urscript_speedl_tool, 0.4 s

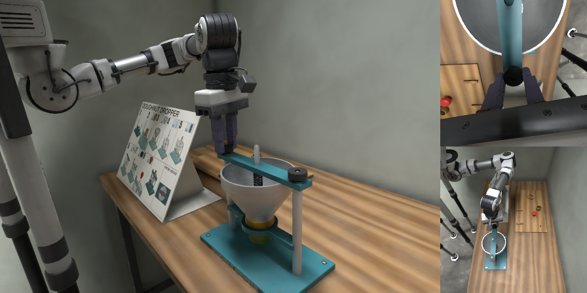R -2 178 560, -1 100 0, -69 0 -72, 28. Base. Camera 399, -3 31 95, 100 8 0

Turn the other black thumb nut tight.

speedl(in_tool([-0.001, -0.001, 0.000, 0.01, 0.01, 1.95]), a=5)
rq_move(255)
set_base([0.000, 0.000, 0.000])
